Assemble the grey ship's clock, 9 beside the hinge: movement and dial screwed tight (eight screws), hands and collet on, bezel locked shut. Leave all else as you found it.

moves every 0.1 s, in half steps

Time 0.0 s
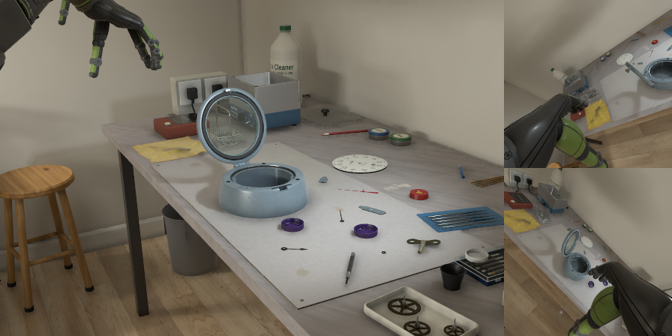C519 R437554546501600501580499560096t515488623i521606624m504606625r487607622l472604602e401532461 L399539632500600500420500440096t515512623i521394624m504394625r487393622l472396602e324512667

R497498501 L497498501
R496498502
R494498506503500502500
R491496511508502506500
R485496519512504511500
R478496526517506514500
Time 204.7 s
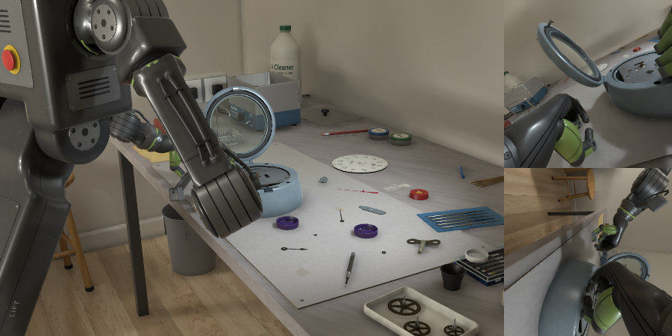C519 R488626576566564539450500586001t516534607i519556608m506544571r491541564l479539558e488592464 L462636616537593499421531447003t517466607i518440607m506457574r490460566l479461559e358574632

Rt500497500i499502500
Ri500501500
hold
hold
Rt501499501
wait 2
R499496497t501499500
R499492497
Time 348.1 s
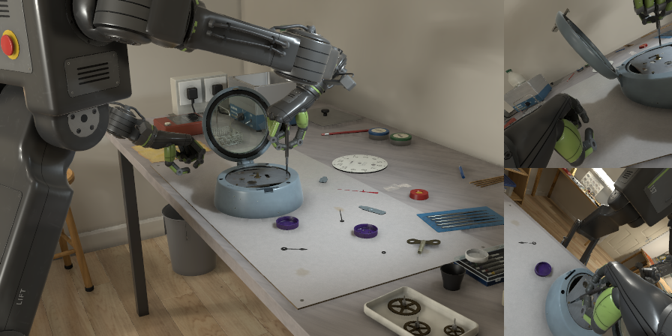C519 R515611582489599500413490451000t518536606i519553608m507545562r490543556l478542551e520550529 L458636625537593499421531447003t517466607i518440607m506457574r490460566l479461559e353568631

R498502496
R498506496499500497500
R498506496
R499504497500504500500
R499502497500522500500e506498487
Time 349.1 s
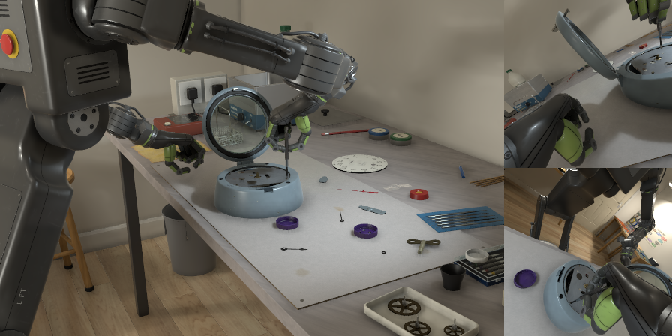C519 R515612582491599504400491499000t518536606i519553608m507545562r490543556l478542551e524552516 L458636624537593499421531447003t517466607i518440607m506457574r490460566l479461559e353568631

R498500499502554501500t502512494i502489493e512502443
R498500499500550500500
R498500499500530500500t502512494
Ri501488492
R498500499501502498500
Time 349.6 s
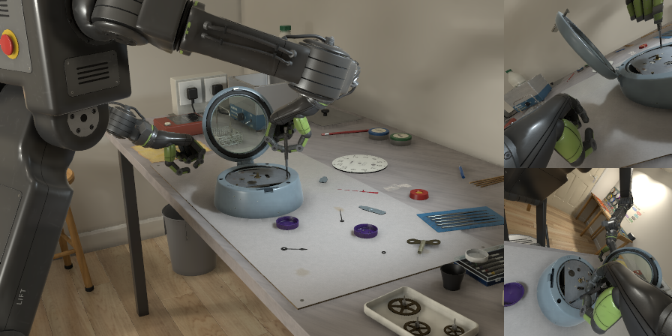C519 R515612582492599507404491528000t518536606i520553608m507545562r490543556l478542551e526552505 L458636624537593499421531447003t517466607i518440607m506457574r490460566l479461559e353568631

hold
R498500499500500500500
hold
hold
R498502499500522500500
R498502499500544500500
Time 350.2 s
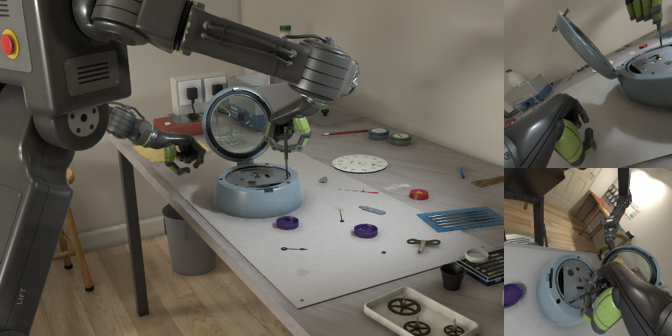C519 R515612583493599508407491534000t518536606i520553608m507545562r490543556l478542551e526552503 L458636625537593499421531447003t517466607i518440607m506457574r490460566l479461559e353568631

R501502496500552500500
R499502497500552500500
R499502497501552498500e503486452
R501502498501554498500
R501502498500554500500
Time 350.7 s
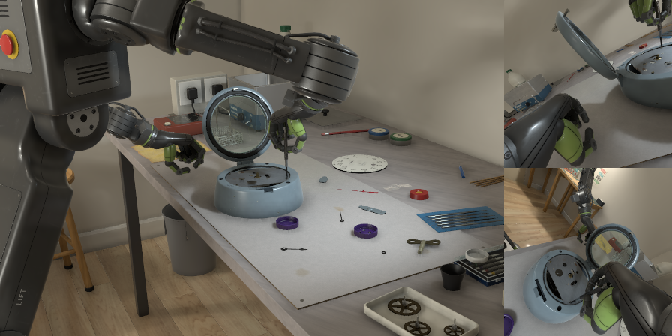C519 R516612583498599510434491575000t518536606i520553608m507545562r490543556l478542551e527550490 L458636625537593499421531447003t517466607i518440607m506457574r490460566l479461559e353568631

R498502499500550500500
R497502498500530500500
hold
R498502499
R498502499501500498500
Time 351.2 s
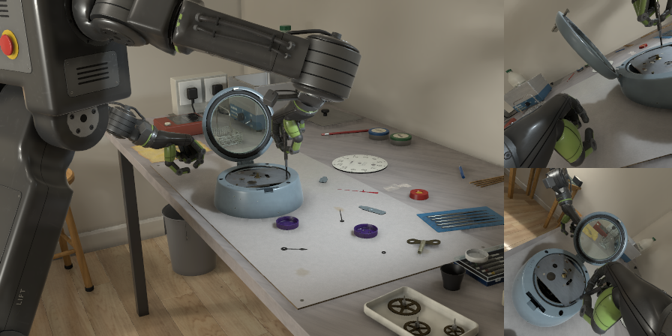C519 R516612583500599510453491588000t518536606i520553608m507545562r490543556l478542551e526548485 L458636625537593499421531447003t517466607i518440607m506457574r490460566l479461559e353568631

hold
hold
R499502497498522499500
R499502497498544499500
R498502496500552500500
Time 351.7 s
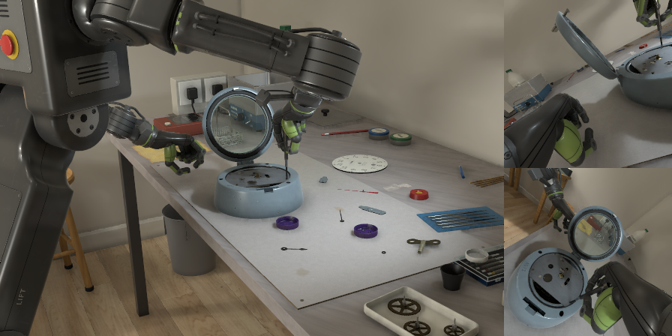C519 R516612583502599510468491594000t518536606i520553608m507545562r490543556l478542551e526547483 L458636625537593499421531447003t517466607i518440607m506457574r490460566l479461559e353568631

R497502498500552500500
R498502499500554500500
R498502499498554499500
R498502499498554499500
R500502500501550498500
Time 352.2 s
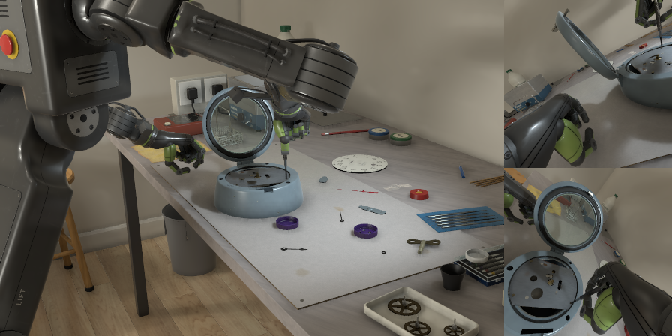C519 R516612582506600508517491598000t518536606i520553608m507545562r490543556l478542551e524552481 L458636625537593499421531447003t517466607i518440607m506457574r490460566l479461559e353568631

R501502498501532498500
hold
hold
R498502499
R498502499498504499500
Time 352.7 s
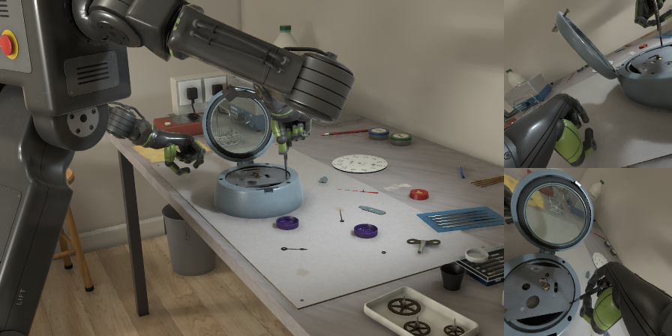C519 R516612582507599507531491595000t518536606i520553608m507545562r490543556l478542551e523555482 L458636625537593499421531447003t517466607i518440607m506457574r490460566l479461559e353568631

R498502499498518499500
R498502499498534499500
R498502499500542500500
R499502497501546498500
R499502497499546497500e489528534
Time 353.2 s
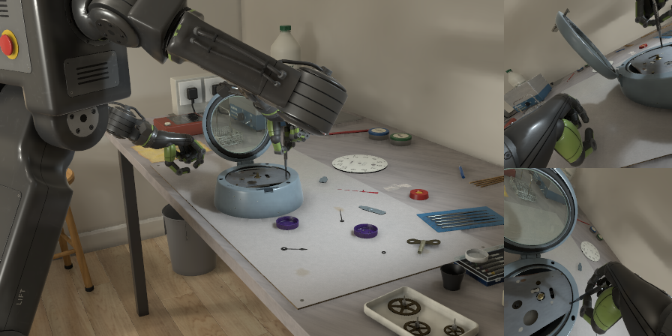C519 R517612582509599505561490579000t518536606i520553608m507545562r490543556l478542551e521561486 L458636625537593499421531447003t517466607i518440607m506457574r490460566l479461559e353568631

R497502498498542499500
R498502499498526499500
hold
R499502497498502499500
hold
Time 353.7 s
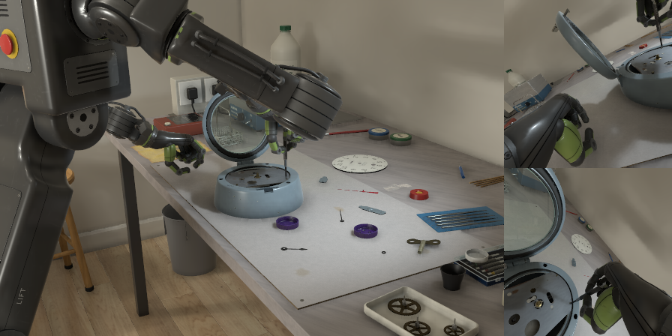C519 R516612582510599503572491568000t518536606i520553608m507545562r490543556l478542551e520564490 L458636625537593499421531447003t517466607i518440607m506457574r490460566l479461559e353568631

R499502497498504499500
R499502497498518499500
R498502499500534500500
R498502499500542500500
R499502497498546499500
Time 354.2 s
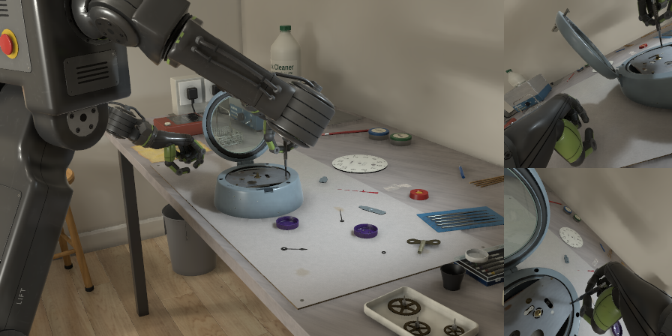C519 R517612581510599501587491548000t518536606i520553608m507545562r490543556l478542551e517568496 L458636625537593499421531447003t517466607i518440607m506457574r490460566l479461559e353568631

R499502497498546499500
R497502498498542499500
R498502496498526499500
R499502497
hold
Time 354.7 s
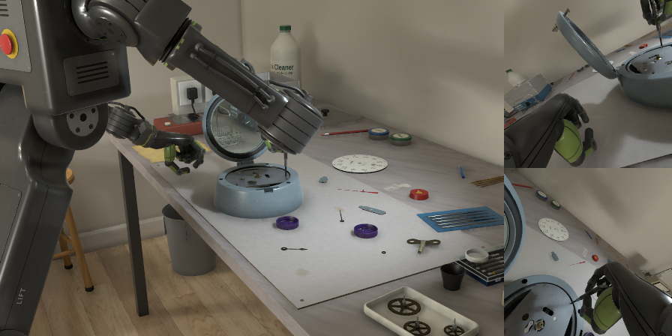C519 R516612581510599498596491526000t518536606i520553608m507545562r490543556l478542551e513573504 L458636625537593499421531447003t517466607i518440607m506457574r490460566l479461559e353568631

hold
R499496497
R498494499498494499500e509490501
R500494500500466500500t502510495i501490494
R500494500500434500500t502507497i500493496
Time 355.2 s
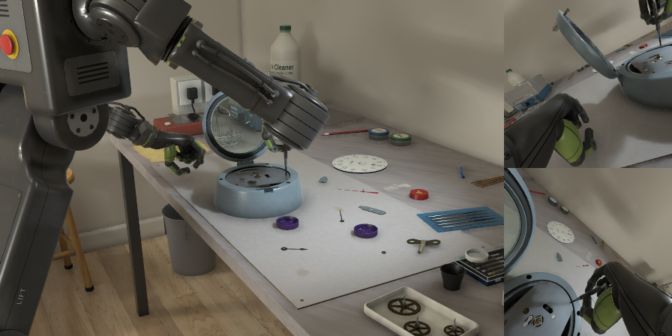C519 R517612582511599499590491542000t518536606i520553608m507545562r490543556l478542551e516571501 L458636625537593499421531447003t517466607i518440607m506457574r490460566l479461559e353568631

R499496497500418500500t502506497i500494496
R498498499502414501500t502507497i501493496
R500498500502414501500t502509495i502492495
R499496502502420501500t501510495i502491495e522440452
R500494500502450501500t501511494i501490493
